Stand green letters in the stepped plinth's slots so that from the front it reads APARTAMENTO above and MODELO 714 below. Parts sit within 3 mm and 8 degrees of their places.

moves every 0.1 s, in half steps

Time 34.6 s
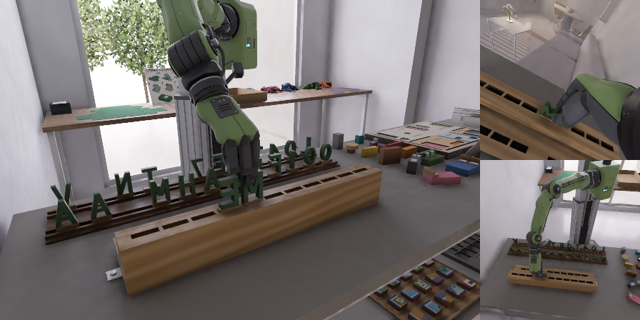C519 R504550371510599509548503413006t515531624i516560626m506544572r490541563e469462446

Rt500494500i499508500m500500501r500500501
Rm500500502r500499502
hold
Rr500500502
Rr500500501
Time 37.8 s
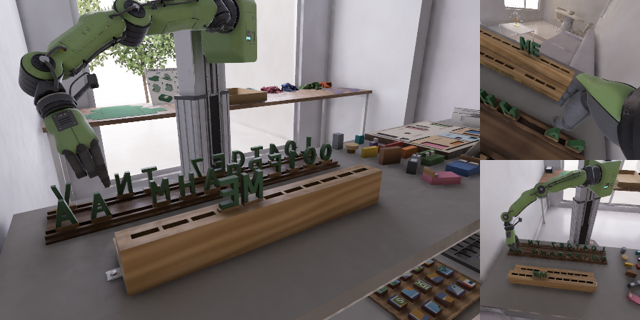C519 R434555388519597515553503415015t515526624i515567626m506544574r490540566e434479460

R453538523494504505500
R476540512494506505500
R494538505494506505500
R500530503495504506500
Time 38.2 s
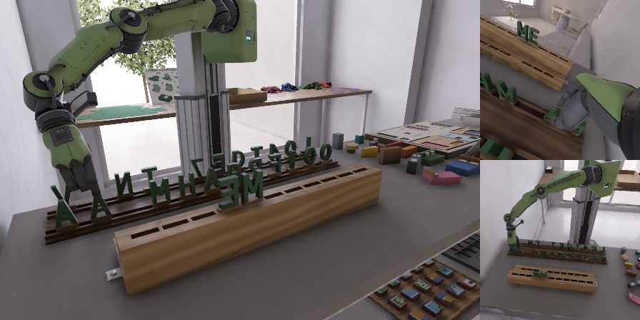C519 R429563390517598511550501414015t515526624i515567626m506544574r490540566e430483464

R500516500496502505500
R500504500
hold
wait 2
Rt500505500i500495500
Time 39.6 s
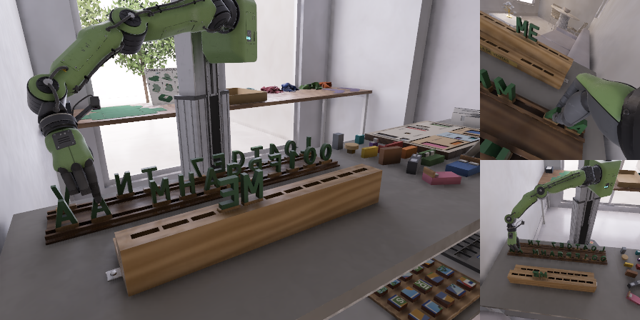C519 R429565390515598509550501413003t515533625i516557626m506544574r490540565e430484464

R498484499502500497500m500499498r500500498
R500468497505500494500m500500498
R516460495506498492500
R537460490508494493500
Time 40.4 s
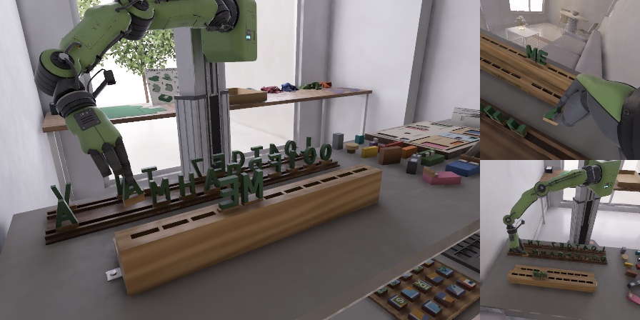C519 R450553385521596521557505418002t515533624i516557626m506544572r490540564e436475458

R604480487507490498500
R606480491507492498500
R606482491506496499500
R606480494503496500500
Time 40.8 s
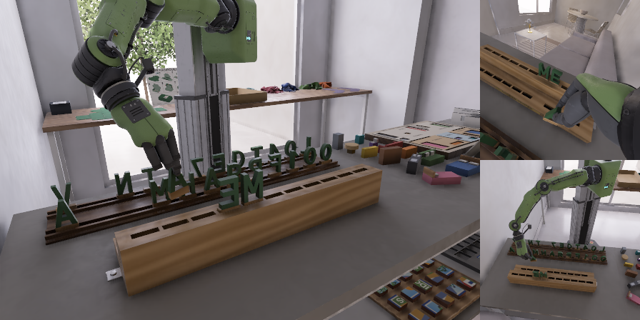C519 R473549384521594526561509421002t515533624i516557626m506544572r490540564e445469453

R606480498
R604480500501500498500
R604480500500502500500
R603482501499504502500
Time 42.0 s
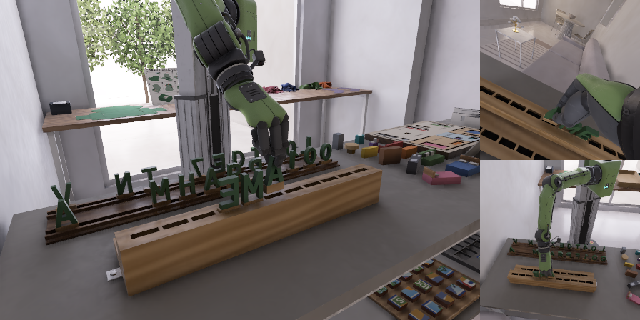C519 R517545378515598510550501413002t515533624i516557626m506544572r490540564e471453446

hold
hold
R500500500
R500500500499500502500
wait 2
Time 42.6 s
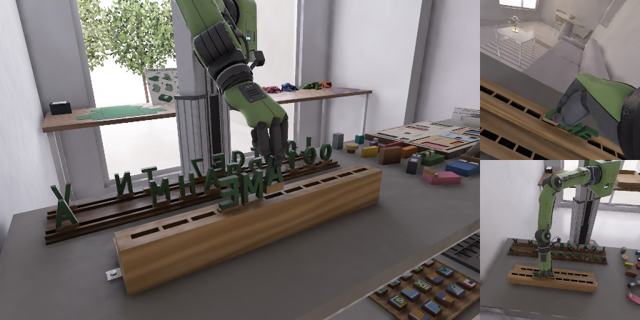C519 R517545378515598509550501413002t515533624i516557626m506544572r490540564e471453446

R501502498500504500500
R501506498502508501500
R501504498502506501500
hold
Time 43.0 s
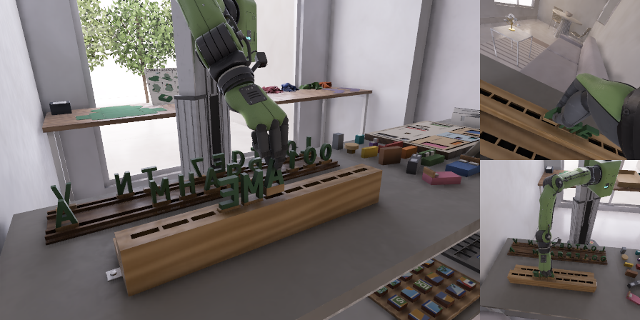C519 R517545378515598510546501411002t515533624i516557626m506544572r490540564e472453446

hold
hold
hold
R502500501
hold
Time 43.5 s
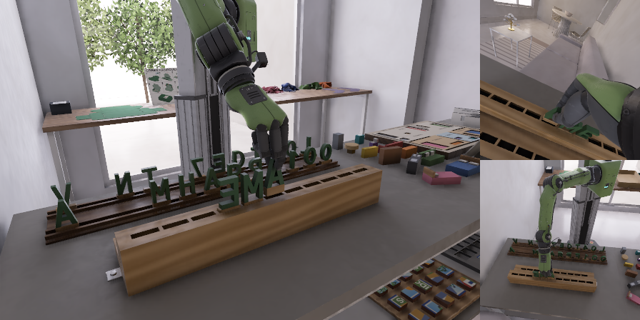C519 R517545378515598509546501411002t515533624i516557626m506544572r490540564e472453446

hold
hold
R499504502
R499514502e500514500
R500524500e500524500
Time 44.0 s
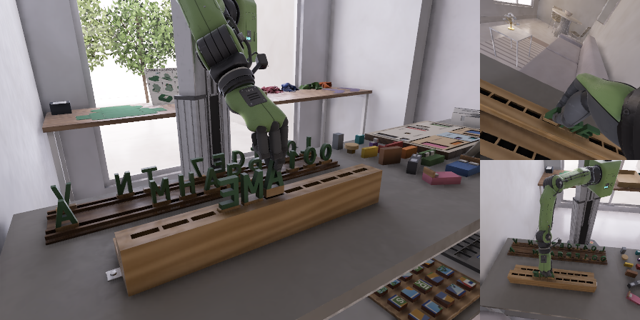C519 R517547378515598509546501411002t515533624i516557626m506544572r490540564e472454446

R501524498e500526500
hold
hold
hold
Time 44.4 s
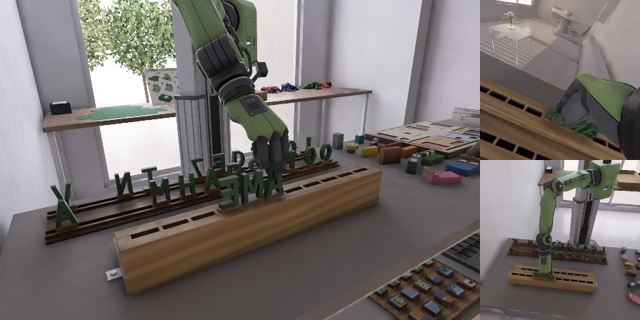C519 R517550378515598509546501411002t515533624i516557626m506544572r490540564e473458446

hold
hold
Rt501502500i500498499
Rt500501500i500499500
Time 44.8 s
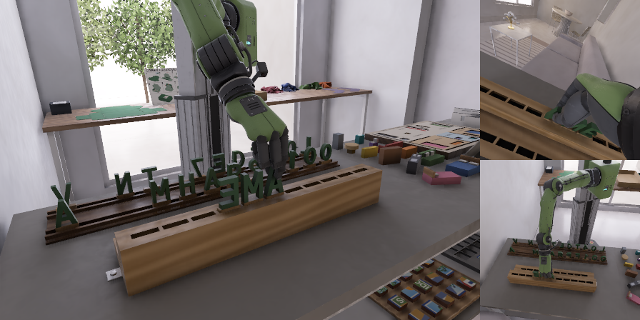C519 R517550378515598509546501411003t515533624i516557626m506544572r490540564e472457446

Rt500499500i500501500
Rt500498500i500502500
Rt500496500i500503500
Rt500496500i499505500
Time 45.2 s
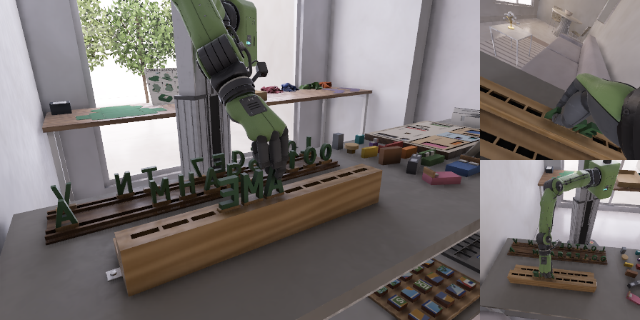C519 R517550378515598509546501411005t515531625i516558626m506544572r490540564e472457446

Rt500494500i499510500m500500501r500500501
Rt500497500m500500502r500500502
Ri500505500
hold
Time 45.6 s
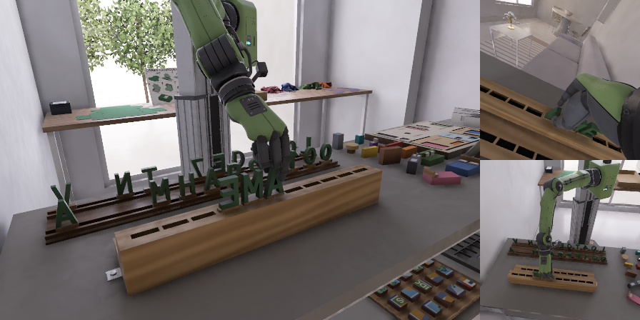C519 R517550378515598509546501411015t515526625i515568626m507544574r490540566e472458446

Rm500500501
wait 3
R500496500
R500482500e500482500
R499466502e500466500
R500452503e497456500
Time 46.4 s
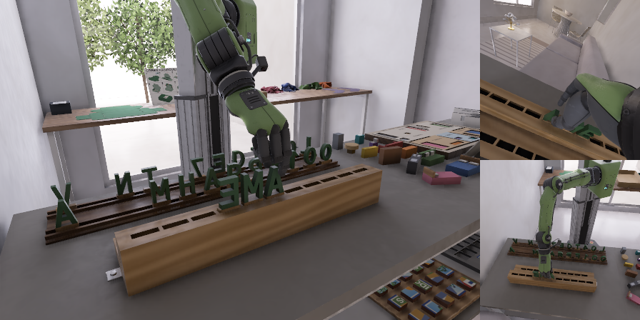C519 R517546378515598509546501411015t515526625i515568626m507544574r490540566e472454446

R500448503e497454500
R500450503e497456500
R499460502e500458500
R499474502e503468500
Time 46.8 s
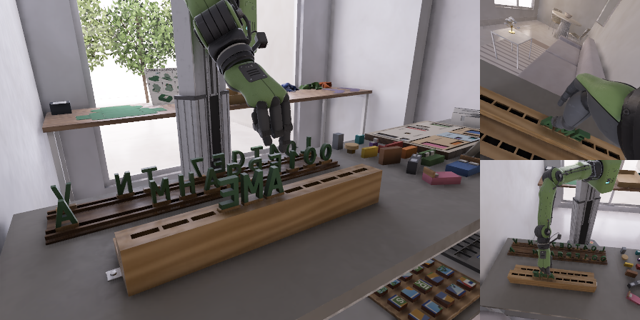C519 R517536378515598509546501411015t515526625i515568626m507544574r490540566e472444446

hold
hold
R501500498
hold
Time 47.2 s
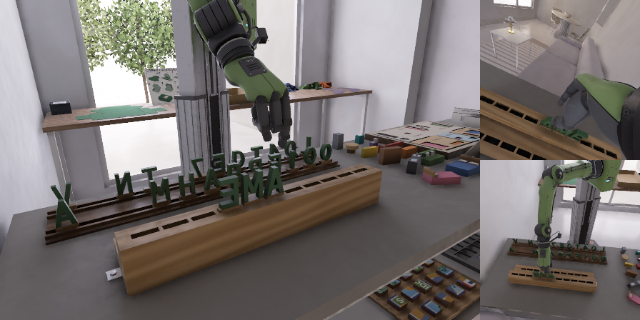C519 R517535378515598509546502411015t515526625i515568626m507544574r490540566e472442446

hold
R467508511510498497500
R431516519518496496500
R410522525520494493500
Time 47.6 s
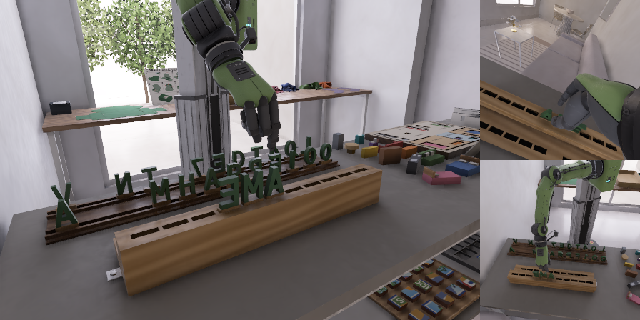C519 R510536380516597516548507412015t515526625i515568626m507544574r490540566e467444446

R403522528521494491500
R402522532521494488500
R405520535517494487500
R404520536515496486500
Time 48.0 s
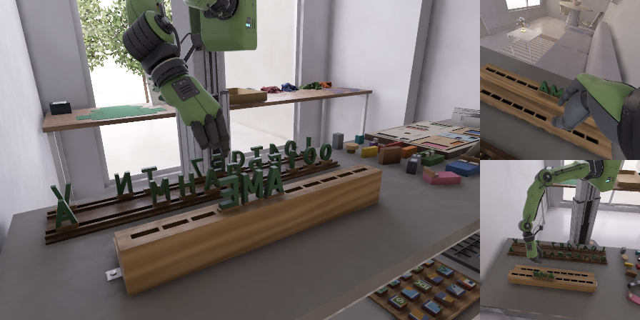C519 R489541387523592531553515416015t515526625i515568626m507544574r490540566e451453450

R404520536512496487500
R403520538509496487500
R403520541508498486500
R405520542505500486500
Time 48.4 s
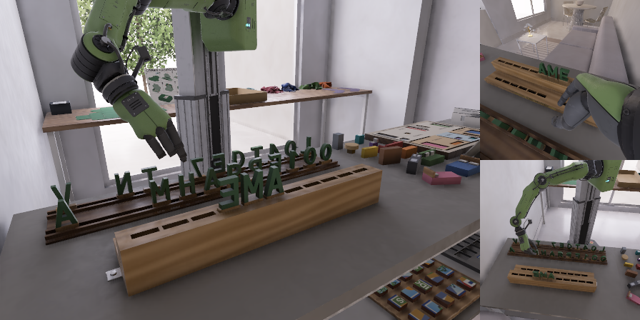C519 R468546395532586539556515419015t515526625i515568626m507544574r490540566e439463456

R407518543501500486500
R407520546499500487500
R409522547498502489500
R410522548494504491500
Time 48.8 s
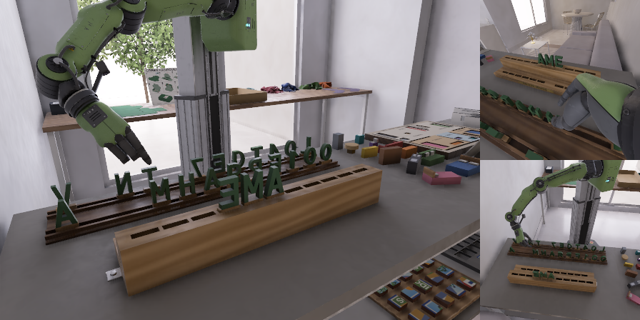C519 R450549404540583539557510419015t515526625i515568626m507544574r490540566e430473464

R413524548493504492500
R423528545491506496500
R436534537491508499500
R461538526492506504500
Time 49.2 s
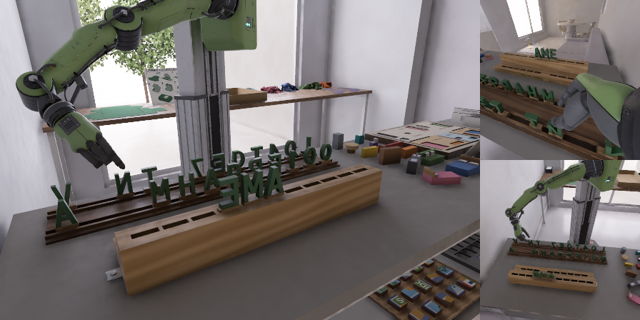C519 R431556414546583531553502415015t515526625i515568626m507544574r490540566e425482472

R483540513494506505500
R495534504495506506500
R499530502496504505500
R500516500498502503500
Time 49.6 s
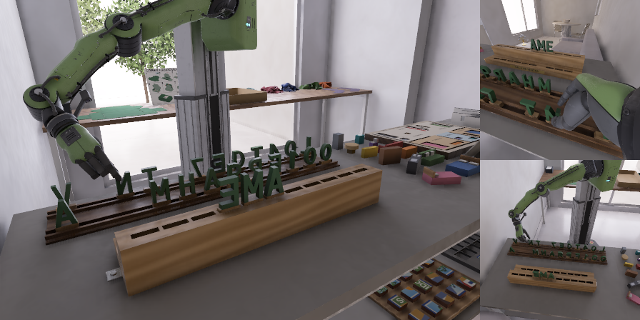C519 R428563415544586526550500413015t515526625i515568626m507544574r490540566e424486475

hold
hold
R502500501
Rt500505500i500494500
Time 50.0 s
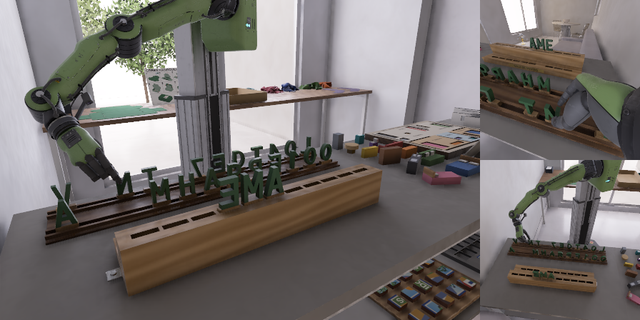C519 R428565415543587525550500413015t515526625i515568626m507544574r490540566e424486475

Rt500506500i500493500
Rt500506500i500493500
Rt501505500i501493500
Rt500505500i501493500
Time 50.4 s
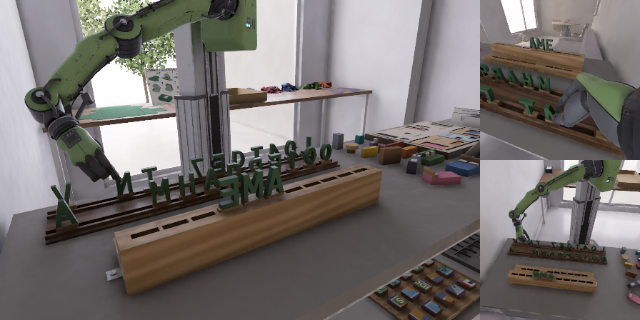C519 R428565415543587525550500413004t515533625i516560626m507544574r490540566e424486475

Rt500505500i501493500
Rt500503499i500495498
Rm500500499r500500499
R500498500m500500498
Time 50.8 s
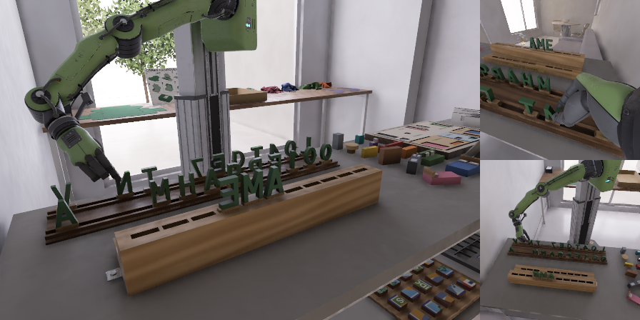C519 R428565415543587525550500413002t515533625i516557626m507544574r490540565e424486475

R498486499502500497500i500497499r500500498
R497472498504500495500m500500498
R495464494505502494500
R492458487506504495500
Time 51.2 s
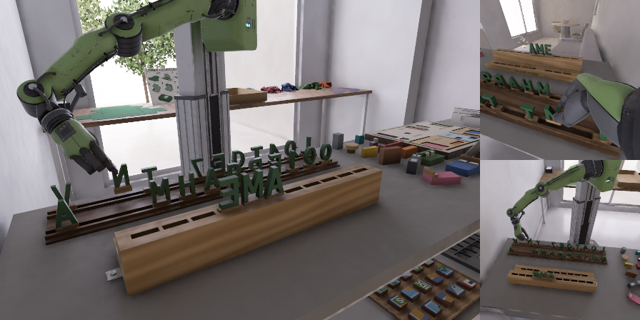C519 R427559414547584527549501413002t515534625i516557626m507544571r490540564e425485473

R486450475507512498500
R479442465508518499500
R475438457510524500500
R474440454509528501500
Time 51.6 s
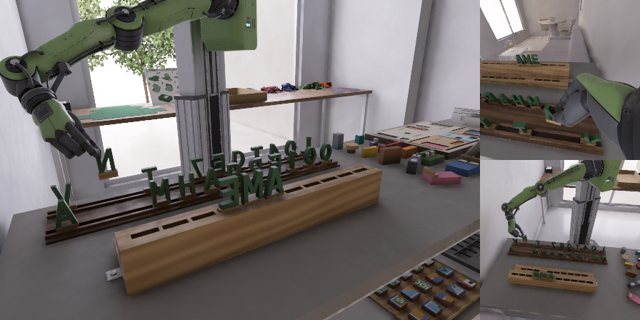C519 R423546406551582525535507407002t515534625i516557626m507544571r490540564e427481470

R476444455507528500500
R480452463506526499500
R487472478503516500500
hold
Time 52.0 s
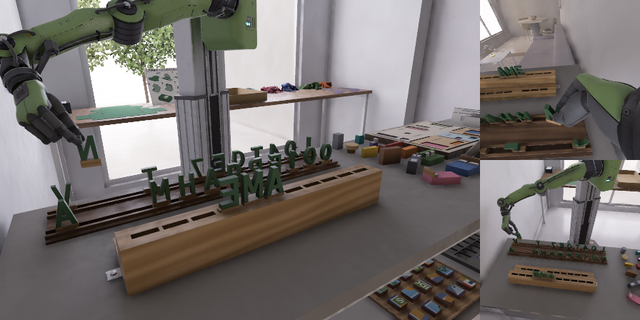C519 R419538399554582520520510403002t515534625i516557626m507544571r490540564e429478467

hold
hold
B500500503
B500500511
B501500522
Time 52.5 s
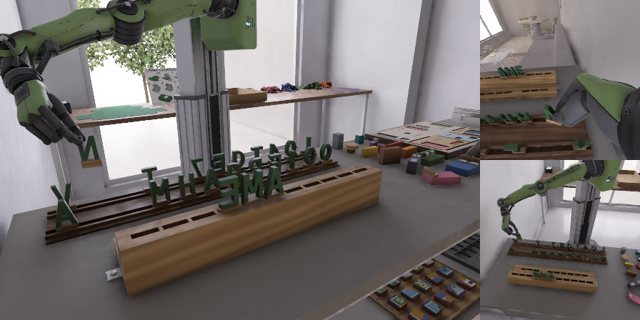C519 R421538398554582520522510403002t515534625i516557626m507544571r490540564e430478466

R504500498 B502500534
B503500545
R506498499 B503500555
R503498500 B503500562
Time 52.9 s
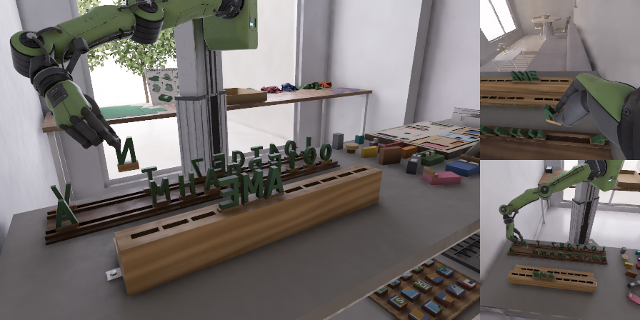C519 R446538391551581527534510406002t515534625i516557626m507544571r490540564e446478459

B503500568
R502500501 B503500573
B504500576
B504500577
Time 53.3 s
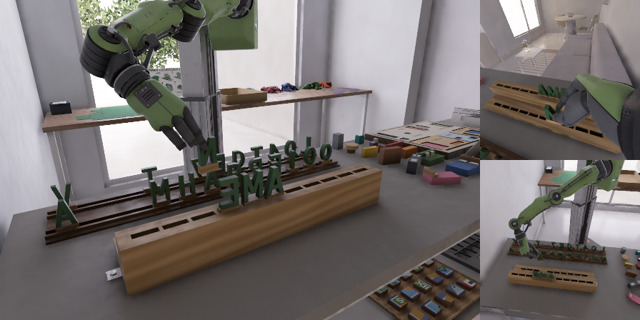C519 R489538386544581538554510416002t515534625i516557626m507544571r490540564e473478453

R502498501 B504500577
B504500575
B504500571
B503500564
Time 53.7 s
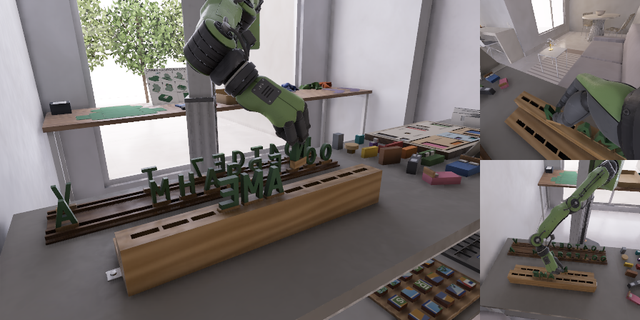C519 R534538391534581547571510431002t515534625i516557626m507544571r490540564e503478452

B503500556
R497500500 B502500548
B502500538
R496498499 B501500527
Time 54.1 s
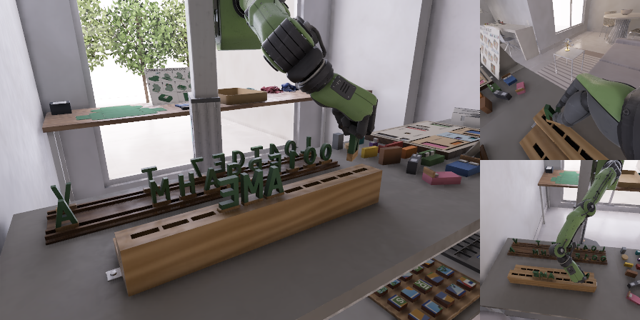C519 R559538398527582551580510441002t515534625i516557626m507544571r490540564e522478455

B501500515
R496500499 B499500505
B493500501
B484500501
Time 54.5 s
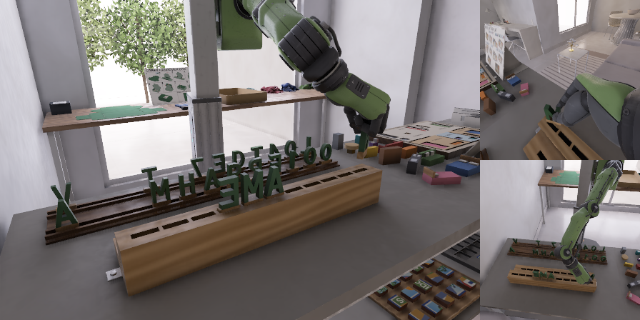C519 R565538401525582552582510444002t515534625i516557626m507544571r490540564e524478456

B474500503
B465500504
R496498499 B457500505
B450500506
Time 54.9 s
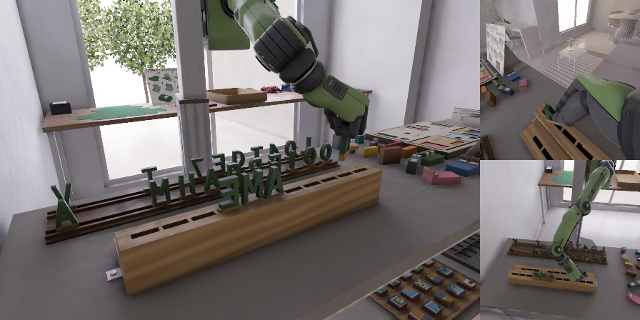C519 R553538398525582552583510445002t515534625i516557626m507544571r490540564e512478453

B444500507
B439500508
B435500508
B433499509
